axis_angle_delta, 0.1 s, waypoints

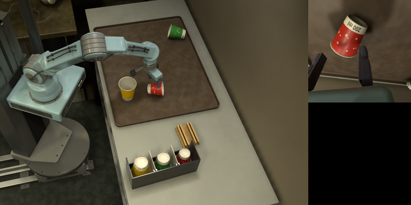R 555 211 932, 10 2 -100, -81 59 -6, 63. Base. Camera 831 -904 2335, -12 56 -82, 96 29 5

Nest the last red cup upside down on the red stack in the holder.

position: -0.9 0.8 0.3; rotation: 0.13 -0.07 -0.99 29.6
base: -0.1 -0.1 0.0
